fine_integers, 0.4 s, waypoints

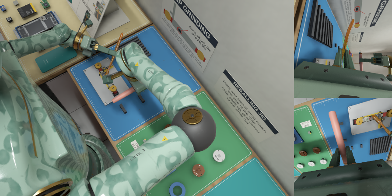R 387 39 142, 7 0 -100, 0 100 0, 19. L 404 241 70, 64 -75 -16, -19 -36 91, 9. Base. Camera 189 -283 990, 23 29 -93, 84 -55 3
38747,3941,14196,69,30724,52,1868,40434,24127,7003,17823,2848,8012,864,0,0,0

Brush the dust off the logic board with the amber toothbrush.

38758,3946,14202,69,30727,51,19,40437,24153,6999,17821,2850,8012,0,0,-11,-1
